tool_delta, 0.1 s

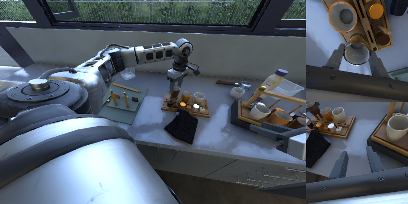R 377 315 191, -19 58 80, 97 0 23, 41. L 124 352 453, 0 100 0, -76 0 -65, 52. Base. Head 48 45. Camera 438, 0 71 71, 100 0 0

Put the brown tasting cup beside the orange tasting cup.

R500500500 L500500502501499500489 B500500500
